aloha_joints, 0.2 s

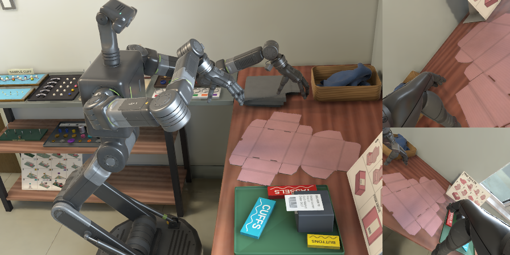R joints 110 30 -79 117 -106 98 -96, 433 -57 298, 0 0 -100, 100 0 0, 96, tips 15 -12 123, 21 106 124, 4 106 125, -13 107 122, -28 104 102. L joints 65 22 -19 56 33 -79 -13, 683 318 117, -4 9 -100, -97 25 6, 96, tips 15 12 123, 21 -106 124, 4 -106 125, -12 -107 122, -28 -104 102. Torso joints 270. Base. Camera 616 -1488 1083, -18 83 -52, 98 16 -10
[1.131, 0.388, -0.331, 0.971, 0.573, -1.378, -0.233, 1.00, 0.015, 0.012, 0.123, 0.021, -0.106, 0.124, 0.004, -0.106, 0.125, -0.012, -0.107, 0.122, -0.028, -0.104, 0.102, 1.917, 0.520, -1.387, 2.037, -1.851, 1.708, -1.675, 1.00, 0.015, -0.012, 0.123, 0.021, 0.106, 0.124, 0.004, 0.106, 0.125, -0.013, 0.107, 0.122, -0.028, 0.104, 0.102, 0.270, 0.000, 0.000, 0.000]

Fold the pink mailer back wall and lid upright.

[1.149, 0.320, -0.336, 0.868, 0.517, -1.348, -0.313, 1.00, 0.015, 0.012, 0.123, 0.021, -0.106, 0.124, 0.004, -0.106, 0.125, -0.012, -0.107, 0.122, -0.028, -0.104, 0.102, 1.918, 0.520, -1.386, 2.037, -1.850, 1.708, -1.675, 1.00, 0.015, -0.012, 0.123, 0.021, 0.106, 0.124, 0.004, 0.106, 0.125, -0.013, 0.107, 0.122, -0.028, 0.104, 0.102, 0.270, 0.000, 0.000, 0.000]
